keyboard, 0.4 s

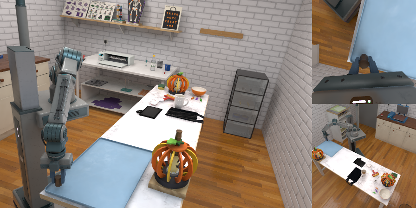R -329 688 746, 1 100 -1, 99 -1 10, 26. Base. Camera 738, 4 38 92, 99 -11 0

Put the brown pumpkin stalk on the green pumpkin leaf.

> d22 r41 w66 x26
